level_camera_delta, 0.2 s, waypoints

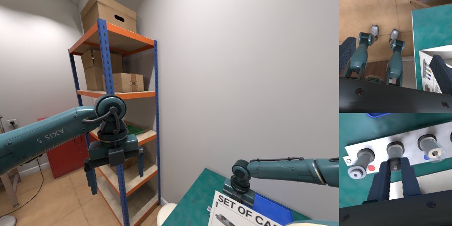R 296 542 390, 0 100 0, 76 0 -65, 17. L -142 261 267, 0 100 0, 88 0 47, 110. Base. Camera 633, 0 24 97, 100 0 0

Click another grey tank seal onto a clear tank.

R500501500500500500514 L500500500 B500500500
